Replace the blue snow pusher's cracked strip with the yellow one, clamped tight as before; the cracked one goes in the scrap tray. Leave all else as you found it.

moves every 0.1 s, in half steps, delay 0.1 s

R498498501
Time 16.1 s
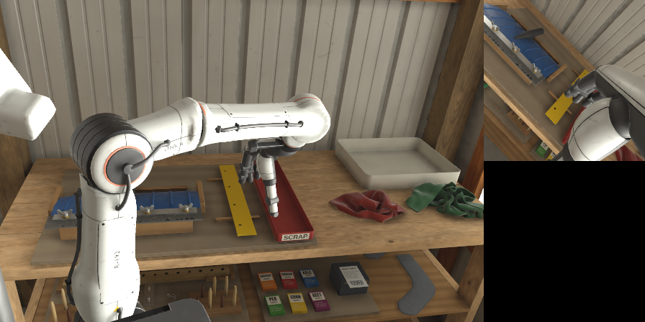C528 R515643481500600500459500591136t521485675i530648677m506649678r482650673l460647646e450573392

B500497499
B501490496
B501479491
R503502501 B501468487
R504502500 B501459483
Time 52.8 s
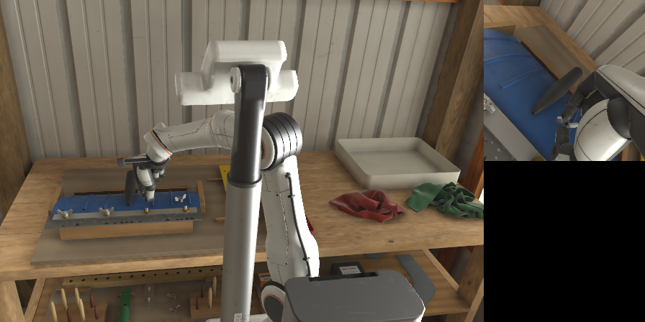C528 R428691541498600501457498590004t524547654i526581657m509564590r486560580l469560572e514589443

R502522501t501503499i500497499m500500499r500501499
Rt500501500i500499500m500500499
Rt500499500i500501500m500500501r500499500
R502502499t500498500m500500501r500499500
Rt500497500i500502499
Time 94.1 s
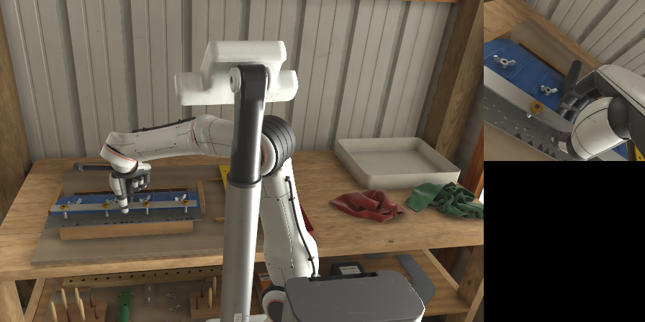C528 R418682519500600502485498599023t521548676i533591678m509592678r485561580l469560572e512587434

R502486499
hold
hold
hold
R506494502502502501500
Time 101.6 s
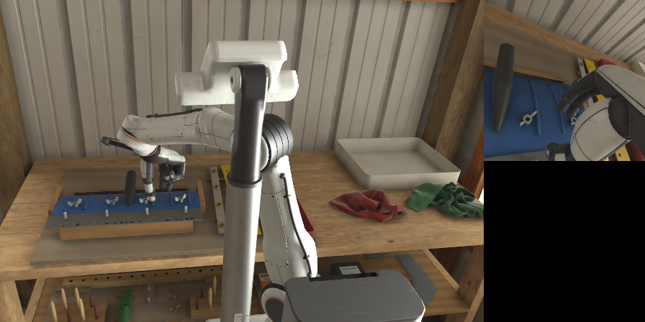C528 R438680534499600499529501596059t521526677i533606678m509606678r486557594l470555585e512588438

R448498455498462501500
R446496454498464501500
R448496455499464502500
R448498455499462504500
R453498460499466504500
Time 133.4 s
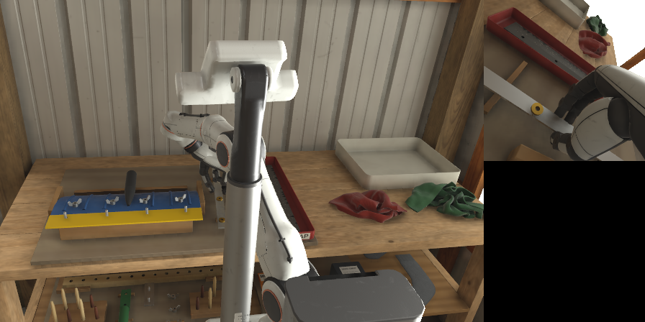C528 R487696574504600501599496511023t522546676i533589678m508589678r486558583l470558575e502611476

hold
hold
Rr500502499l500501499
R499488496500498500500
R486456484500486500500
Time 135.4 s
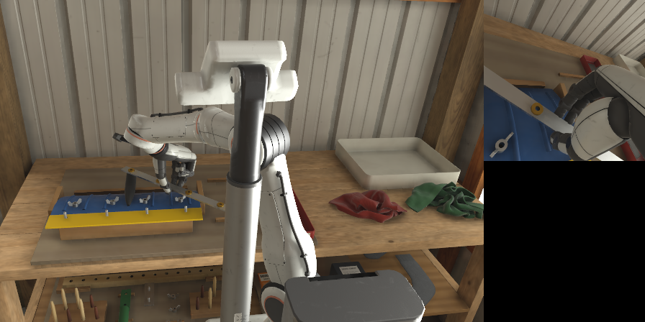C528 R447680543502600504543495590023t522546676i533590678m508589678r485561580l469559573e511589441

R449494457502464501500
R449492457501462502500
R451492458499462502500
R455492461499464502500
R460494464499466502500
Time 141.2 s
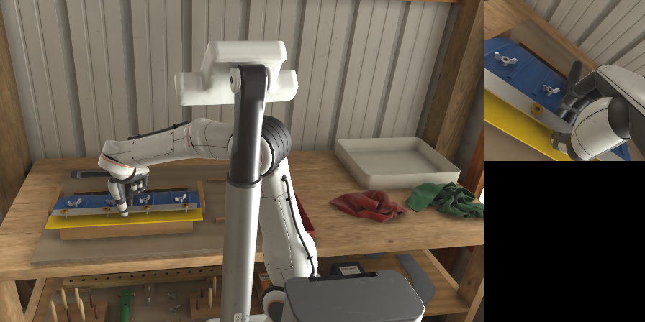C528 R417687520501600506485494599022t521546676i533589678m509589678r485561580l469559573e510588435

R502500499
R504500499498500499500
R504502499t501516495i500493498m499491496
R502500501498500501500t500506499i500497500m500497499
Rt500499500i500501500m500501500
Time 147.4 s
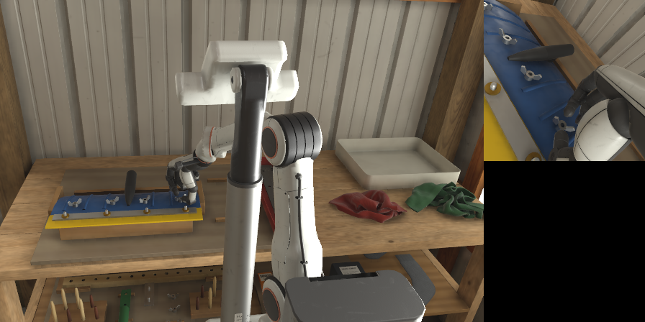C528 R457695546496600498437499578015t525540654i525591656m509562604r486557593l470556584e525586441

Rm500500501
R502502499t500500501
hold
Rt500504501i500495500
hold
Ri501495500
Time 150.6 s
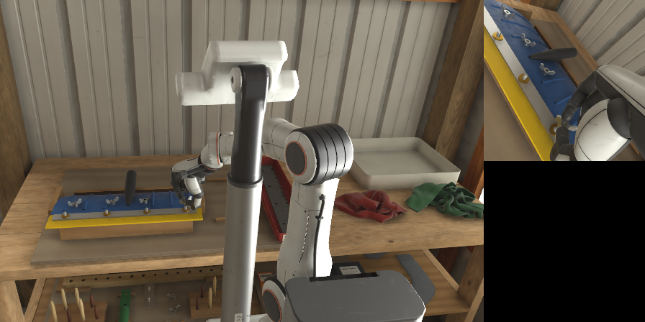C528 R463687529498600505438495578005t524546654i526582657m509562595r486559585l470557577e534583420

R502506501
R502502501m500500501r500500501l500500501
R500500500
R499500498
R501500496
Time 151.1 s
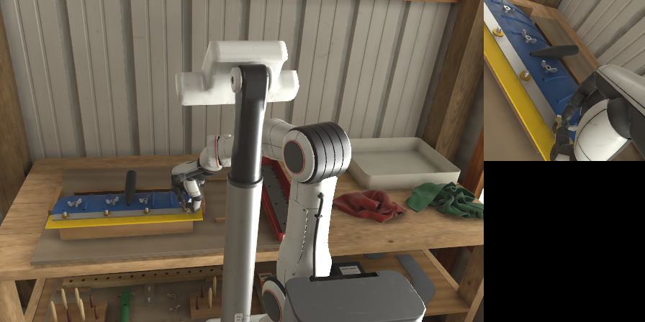C528 R463688529498600505438495578004t524546654i526582657m509562596r486559586l469557578e534583421

R505500495
hold
R504500501
hold
R501502502
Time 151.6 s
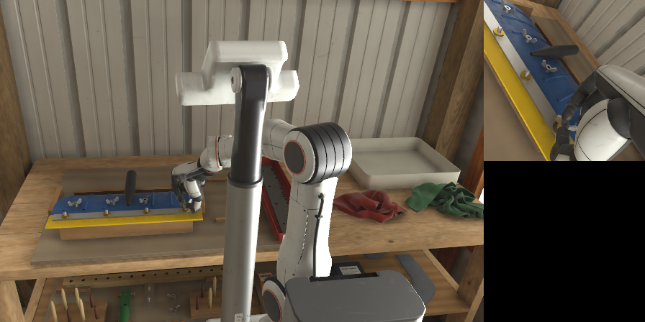C528 R463689529498600505438495578004t524547654i526582657m509562596r486559586l469557578e534583420

R500504500
R501506498
hold
hold
R502502499499500502500
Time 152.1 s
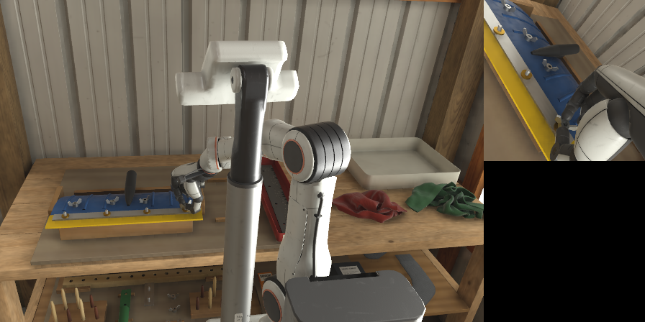C528 R463690529498600505438495578004t524547654i526582657m509562596r486559586l469557578e534583421

R502504499498500506500t500501500i500499500
Rt500499500i500501500
Rt500498500i500501500
Rt500497500i500502499
Rt500497500i500502499
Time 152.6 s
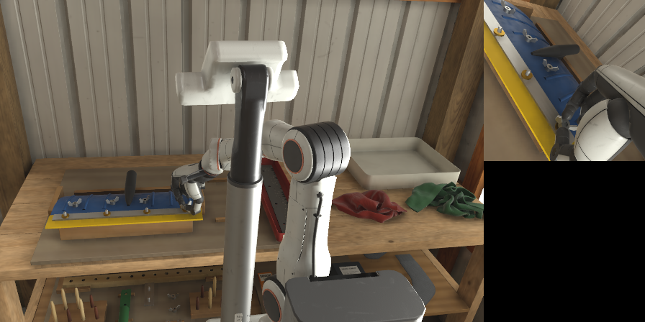C528 R463690529496600504438494578007t524545654i525584657m509562596r486559586l469557578e534583421

Rt500495500i499506499m500500501r500500501l500500501
R502498501t500495500i499508500m500500503r500500503l500500502
Rt500497500l501498504
Rm500499507r499500503l501498504
Rr499500503l501499504
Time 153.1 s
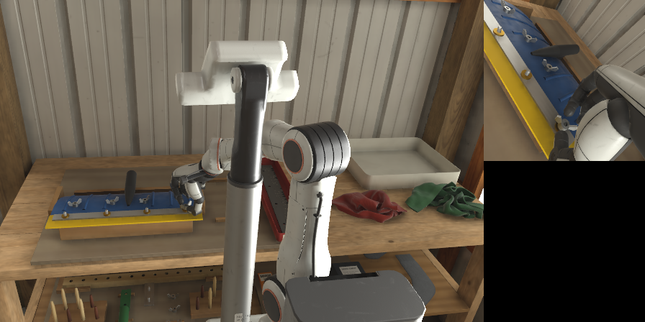C528 R463690529496600504438494578017t524540654i524592657m509562599r486559589l470556581e534583421

Rt500500501i500501500m500500505r500500503
R500492500t500496501i500504500r500499502
R500486500t500498501i500502500r500499502l500500501
R498480501504500501500t499493500i499507500
R498476501503500503500t500499500i500501500r500499501
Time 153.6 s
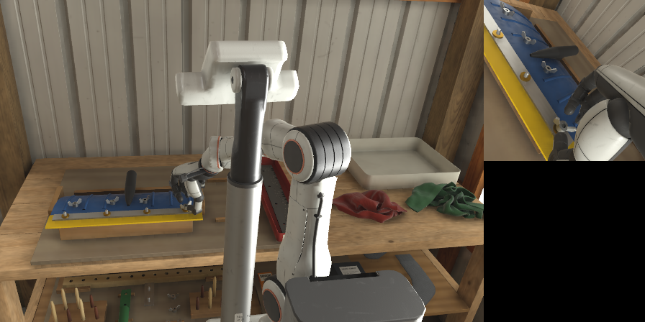C528 R463688529496600505438493578022t524536655i524597657m509562605r486558593l469555584e534583420

R495474503505500503500t499494502i499506502r500499501
R495474505505500503500t497492511i498509512
R495478505505498503500t497488518i498511520
R495484505505498503500t501489518
R497492505505500503500t501494510
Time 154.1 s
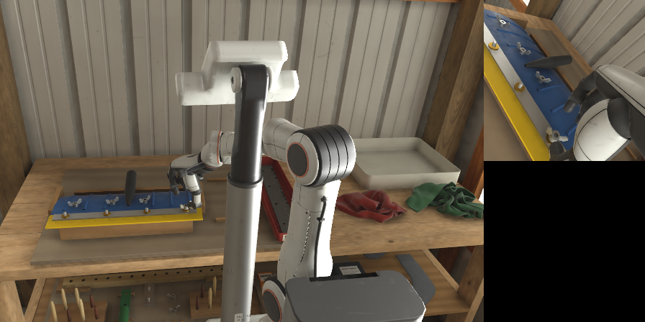C528 R461682531493599509438488577041t521524670i522610674m509562605r486557594l469555585e535583418

R493498504503500503500t500498504i499503502
R473500499t501499501
R454500500t502499500i500502501
R453500514t499500499
R464500534t498500500
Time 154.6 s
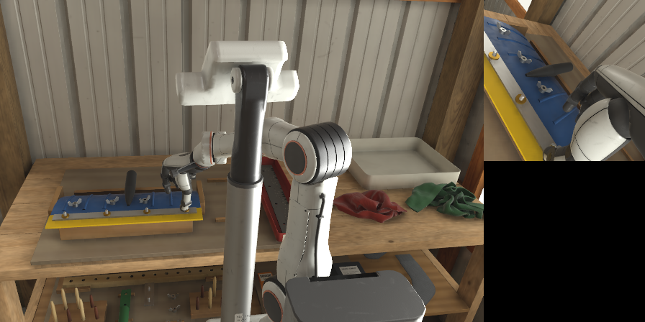C528 R452682533492599511438486577049t523517677i521613678m509562605r486557594l469555585e533583423

R488498546501500502500
R512498549t499504500
R536498536
R551498518t497504500
R553498489t496502500
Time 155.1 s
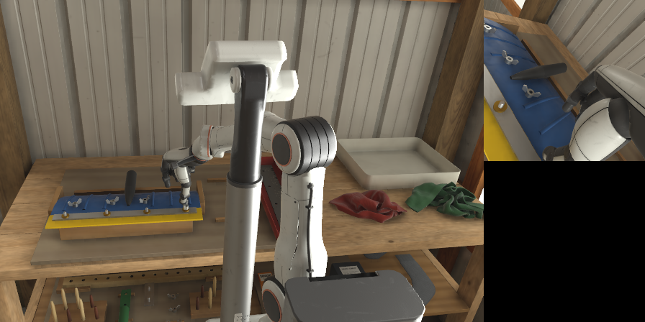C528 R454682542491599511438486577045t524521677i522613678m509562605r486557594l469555585e530584429

R544498466
R522500450t498497500
R496502447t500495500
R470502459t501494500
R454500477
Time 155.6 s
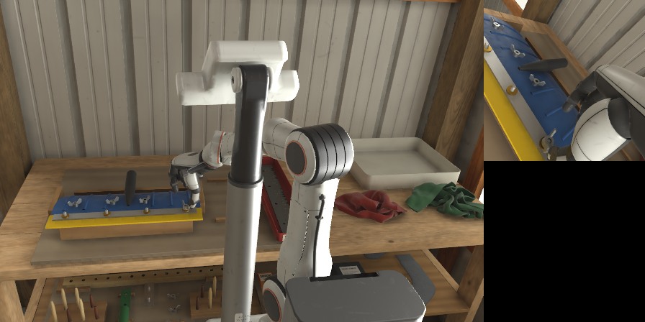C528 R460682533491599512438485577044t518522676i522613678m509562605r486557594l469555585e535583420

R451498506t504497500
R459498530
R479498546t504502500
R503498551t503505500
R530498541t501506500
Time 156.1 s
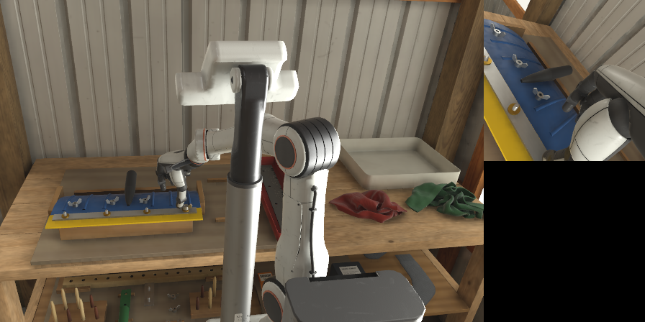C528 R450682538492599511438486577052t523515677i522613678m509562605r486557594l469555585e531584426

R548498523t498506500
R552498497
R548498474t494501500
R529500454t494498500
R506502446t496496500
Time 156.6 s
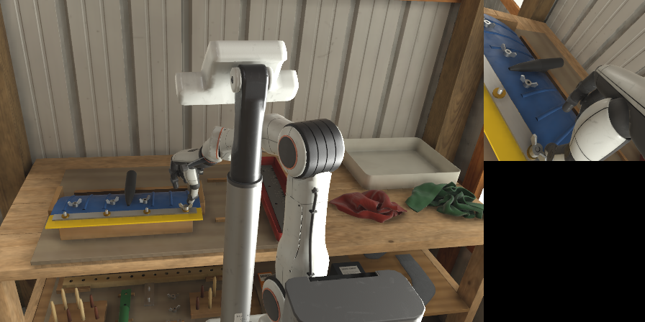C528 R461682539491599512438485577041t521525676i522613678m509562605r486557594l469555585e532583425

R477502455t499495500
R458500470t501495500
R449498497t503496500
R453498523t504498500
R472498542t505501500
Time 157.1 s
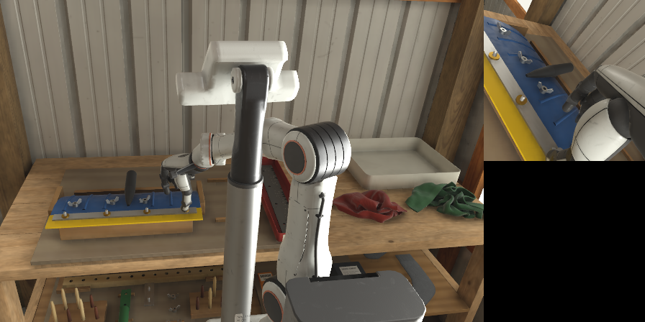C528 R453682532491599512438485577050t518516676i522613678m509562605r486557594l469555585e534583421

R497498551t504504500
R524498544t501505500
R544498530t499506500
R552498506t496505500
R550498484t495502500
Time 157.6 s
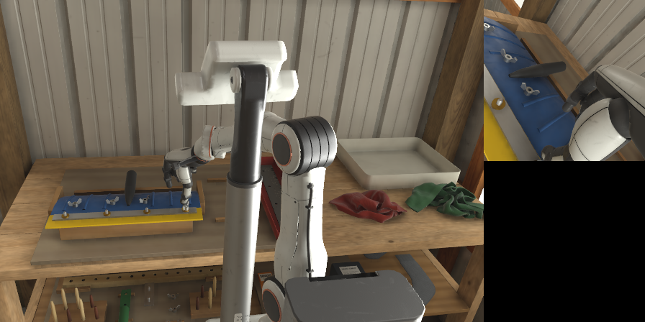C528 R456683543491599511438486577045t526521676i522613678m509562605r486557594l469555585e530584429

R534500482t494499501
Rt496496501
hold
Rt499495500
R502498494
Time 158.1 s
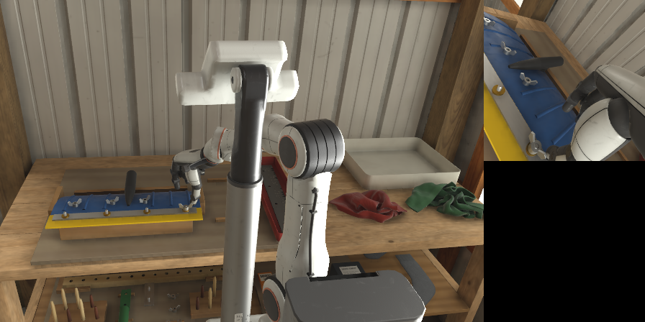C528 R461683541491599512438485577044t519522677i522613678m509562605r486557594l469555585e532583425

R503498474t501495500
R500498452
R484498452t503496500
R464500465
R451500491
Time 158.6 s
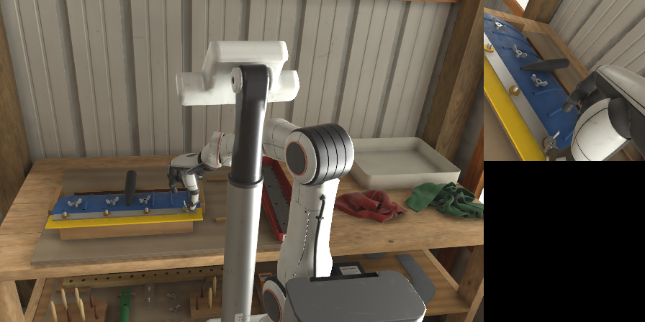C528 R459683532491599512438485577048t519518677i522613678m509562605r486557594l469555585e535583419

R453498514t504500500
R470498535
R488498544t503504499
R499498533t502507499
Rt499512499
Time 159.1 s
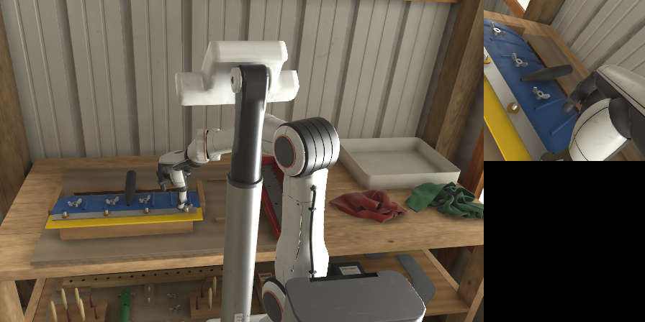C528 R450683538492599511438487577058t525509676i522613678m509562605r486557594l469555585e530584427

Rt496515500
Rt495517500
Rt494519500
R501496496t493518499
R499494481t492517499
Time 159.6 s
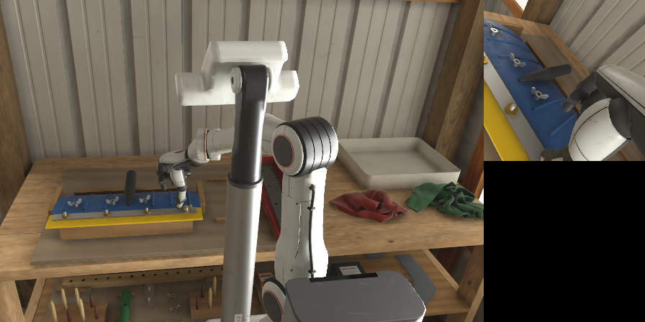C528 R450683538491599511438486577051t526515677i522613678m509562605r486557594l469555585e530584428

R499484473t492515499
R502466476t494509499
R488470491496498499500t500498497i500495491
R451500522489498495500t504498489i501490480
R421532547483500493500t505502480i502490480
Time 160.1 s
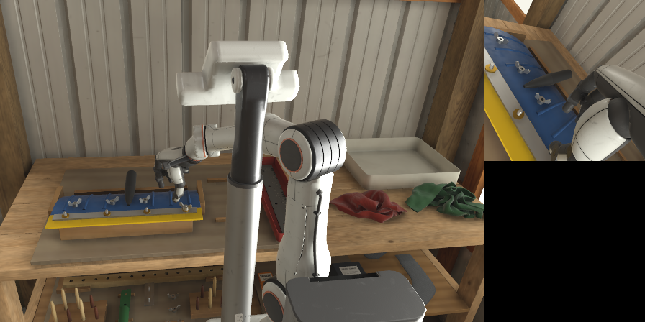C528 R448678534491599510438487577035t519529674i522608673m509562605r486557594l469555585e532583423

R413544555483500493500i502491488
R430532543487500494500i501490497
R465514522t501505497i500497499
Rt500502500i500499499
Rt500504498i501496498m500500499r500500499l501500499
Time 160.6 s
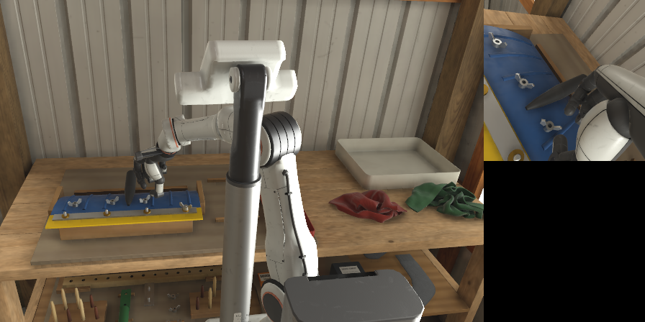C528 R431686544498600497437500578022t524535655i524595656m509562605r486557594l469555585e516589445

Rt500497500i500498500m500500501r500500501l501500500
Rt501502500i500498501r500500501
R499504498501494502500t501503500i500499500m500500501r500500501
R494512492501486502500t501511497i501492497m500500496r500500496l500501497
R490518489501480502500t500504500i500499500m499500500r500500499l500501500
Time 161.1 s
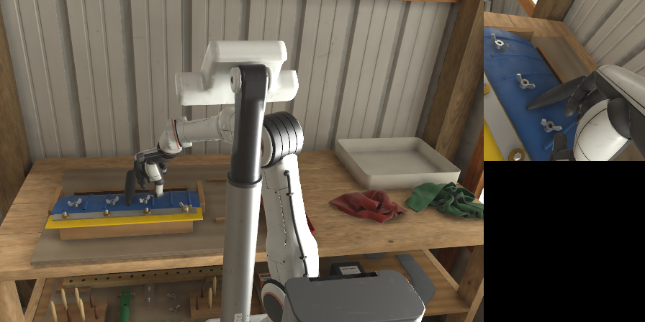C528 R430688543496600499433498575015t524540654i525591655m509562605r486557593l470555584e516589445

R488520491501478504500t500503500i500497500m500500499r500500499l500500499
R491522494499484504500t500498502i499504502m500500502r500500502l500499502
R497526495
R501524496
R501516496
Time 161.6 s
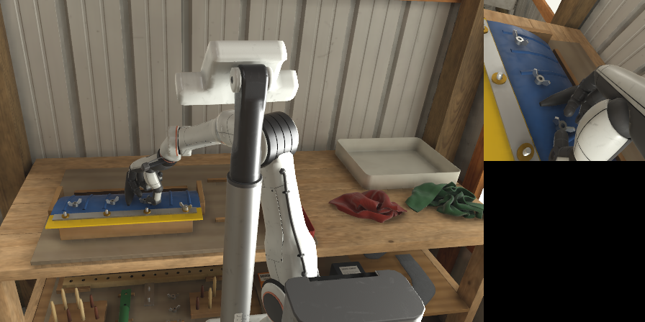C528 R428694542495600498425497566014t524541655i524592657m509562605r486557594l469555585e515590448

R502508499
hold
Rt499498501
hold
Rt499505501i501495500
Rt499504501
Ri501495500
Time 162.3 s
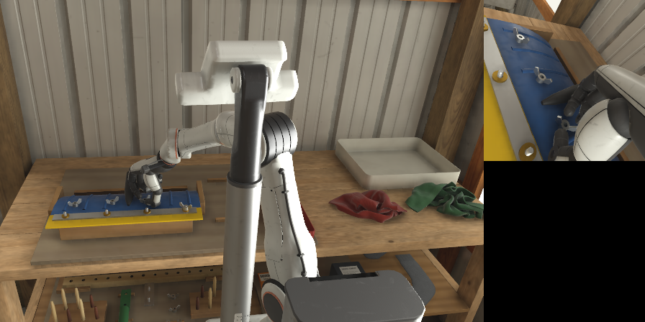C528 R428695542495600498426498567010t525545654i525590657m509562605r486557594l469555585e514590448

Rt499502501i500495500
Rt499501500i500495500
Rt499502500i500495500
Rt500503500i501494500
Rt500499500i501498499
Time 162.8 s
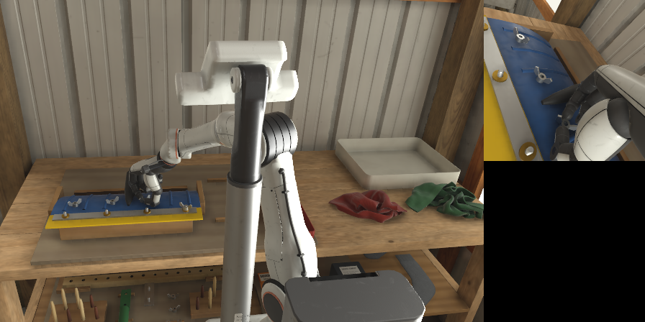C528 R428695542495600498426497567004t525548654i525584657m509562605r486557594l469555585e514590448

Rt500502499i501497498m500500497r500501497l501501497
Rt500503498i500497497m500500495r500500496l501501496
R503498497t500505499i500495498r500500496l502501496
R503490497t500504499m500500495r500500496l501501496
R503470495m500500496r500500496
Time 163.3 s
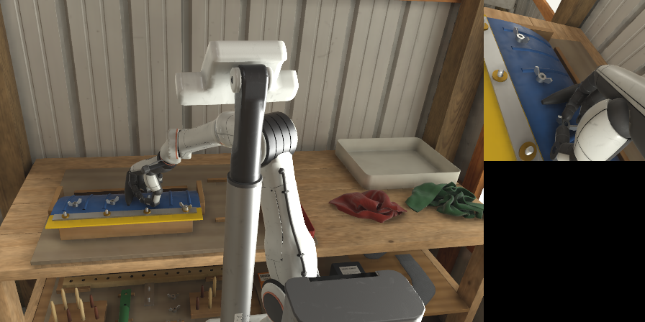C528 R428695542495600498426497567003t525548654i526582656m509562600r486557590l470556581e514590448

R505442489i500497499m500500496r500501496l500500497
R510436470504504501500t500503499m500500496r500501496l500501497
R519456445506512500500i500498499m500501496l500501497
R522480431508518500500t500502499m500501499r499502498l500501499
R522490431508520500500t501503499
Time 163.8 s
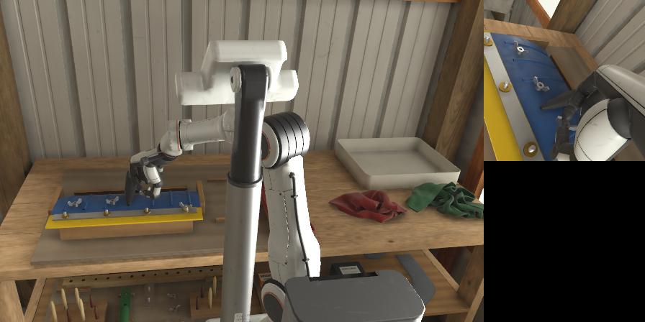C528 R430684534494600502430495571003t524548654i525582657m509562593r486558584l470558576e523585435

R520494441506516500500i501497498
R513496466504508499500t501504499i501496498m500500499r500501499l500500499
Rm500501497r500501498l500501498
Rr500501497
R500500500t500502499i500498499r500501499
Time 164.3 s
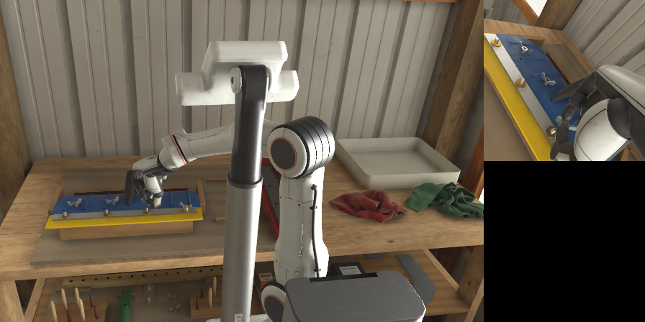C528 R434683524494600507437490577003t525548654i526582657m509563593r486560583l469558575e528584427

R501504498499502498500m500499502r500500501l501499501
R499518498496510491500m500499503r500499503l501499503
R499528498495516488500m500499504r500499503l501499503
R500522500498512493500l501499502
R502510499t500503499
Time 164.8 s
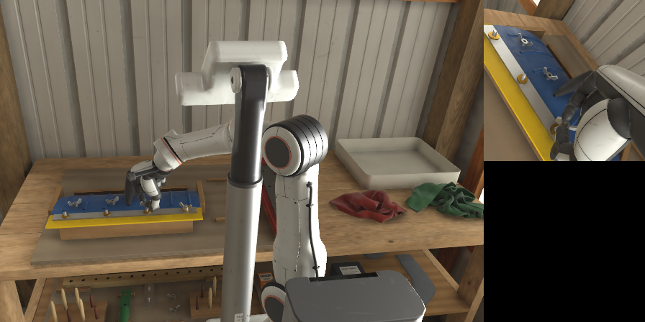C528 R433687524500600504443497582003t525548654i526582657m509562595r486559584l469558577e524584430

R502504499t500502499
R502502501
R500502500m500500501r500500501
R501500498
R503498497
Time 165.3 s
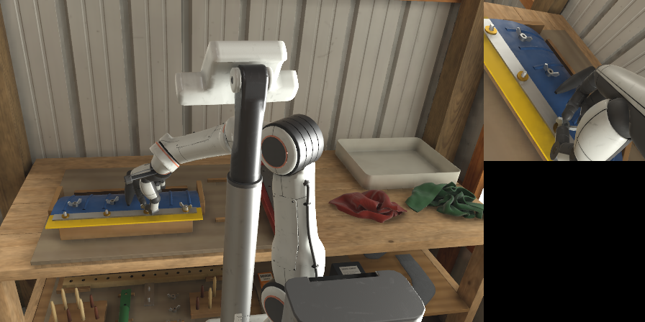C528 R433689524501600504443497582003t525548654i526582657m509562595r486559585l470557577e524584431

R505498497
R506500500
hold
R501500502t500502500i500498500l500500501
hold
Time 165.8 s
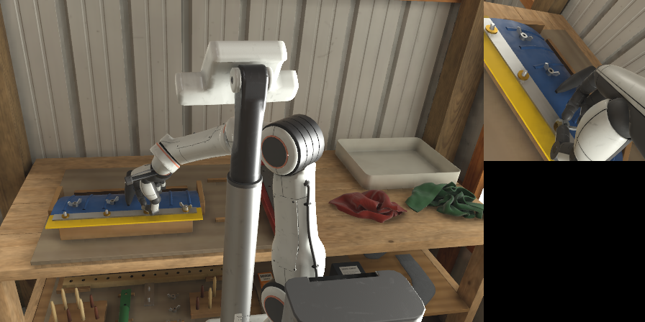C528 R433689524500600504443497582002t525549654i526582656m509562596r486559586l470557577e524584430

R502504501l501500500
R502506499t501504499m500500499r500500499l501500499
Ri501497498r500500498l501501498
Rt501504498m500501497r499501497l500501498
Rt501505498i501496498m500501497r499501497l500501497
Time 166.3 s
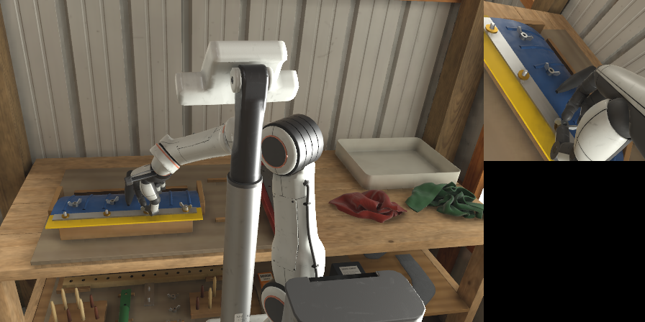C528 R433690524500600504443497582002t525549654i526582656m509562595r486559584l470558576e524584431

Rt501504498m500501496r499501497l500501497
R502502499500504500500t501503499i500498499m500500498l500500499
R502502499501514498500t500501500i500499500m500500501r500500501l500500501
R502500501501520496500t500499500i500501500m500499503
R502500501503514497500t500498500i500502500l501500502
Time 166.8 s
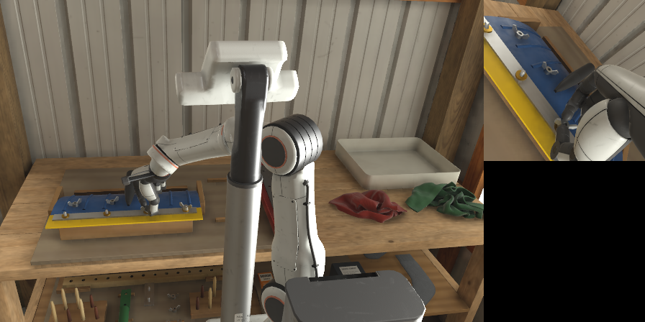C528 R433690524502600504450497587003t525548654i526582656m509563593r485560583l469558575e523585431

Rt500497500i500503500m500500501r500500501
Rt500497500
Rt500493500i499508500m500500503r500499502l500499502
Ri499508500m500499507r500499503
Rt500496501m499500508r500501505l500499502
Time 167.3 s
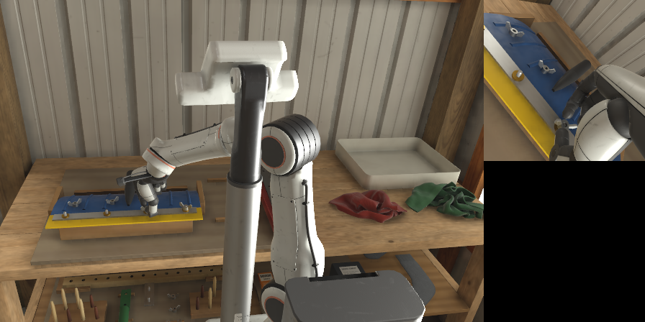C528 R433690524503600505452497588012t525542654i525589656m509562596r486559585l469558577e522585431

Rm499500507r500501505l501500502
Rr500500503l501500502
Rm500500503r500499502l501500502
R502496499t500498500i499503500r500499502l500500502
R502492499500498500500t499496500i499504500l500500502
R502486501499496502500t499497500r500499502l500500502
